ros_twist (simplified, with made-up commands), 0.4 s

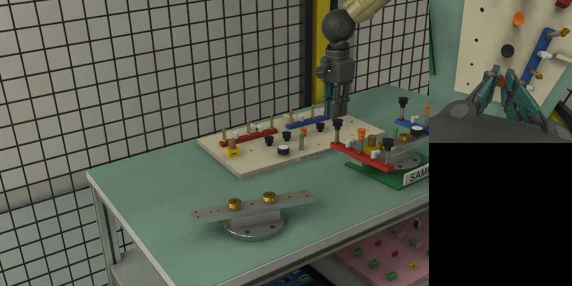R 767 -322 65, 0 0 -100, 87 -49 0, 14. Base. Camera 298 936 570, 53 -75 -41, -83 -55 -7

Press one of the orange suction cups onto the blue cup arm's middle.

twist: {linear: {x: 0.128, y: -0.009, z: 0.087}, angular: {x: 0.00, y: 0.00, z: 0.00}}
gripper: {position: 0.000}
cmd_vel: {linear: {x: 0.000, y: 0.000}, angular: {z: 0.000}}
